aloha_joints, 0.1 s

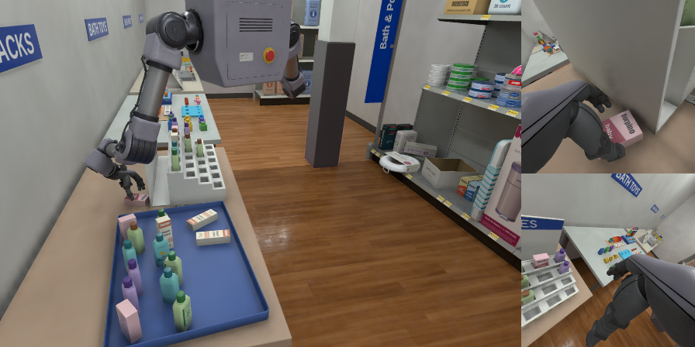R joints 24 37 132 -142 110 -155, 433 -248 468, 0 0 -100, 100 0 0, 96, tips 15 -12 123, 26 105 124, 5 106 125, -16 106 122, -40 102 103. L joints -9 23 85 65 -66 -54, 328 300 49, -22 -22 -95, -72 70 0, 70, tips 15 -4 124, 24 -89 125, 5 -89 125, -11 -40 66, -27 -38 59. Torso joints 756. Base. Camera -920 644 742, 70 -57 -44, -62 -78 3
[-0.152, 0.403, 1.487, 1.132, -1.155, -0.941, 0.73, 0.015, -0.004, 0.124, 0.024, -0.089, 0.125, 0.005, -0.089, 0.125, -0.011, -0.040, 0.066, -0.027, -0.038, 0.059, 0.410, 0.645, 2.298, -2.470, 1.920, -2.702, 1.00, 0.015, -0.012, 0.123, 0.026, 0.105, 0.124, 0.005, 0.106, 0.125, -0.016, 0.106, 0.122, -0.040, 0.102, 0.103, 0.756, 0.000, 0.000, 0.000]

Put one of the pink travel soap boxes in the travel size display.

[-0.137, 0.390, 1.439, 1.133, -1.144, -0.977, 0.66, 0.015, -0.010, 0.124, 0.024, -0.086, 0.125, 0.005, -0.086, 0.125, -0.012, -0.040, 0.066, -0.027, -0.037, 0.059, 0.411, 0.645, 2.298, -2.470, 1.920, -2.702, 1.00, 0.015, -0.012, 0.123, 0.026, 0.105, 0.124, 0.005, 0.106, 0.125, -0.016, 0.106, 0.122, -0.040, 0.102, 0.103, 0.756, 0.000, 0.000, 0.000]
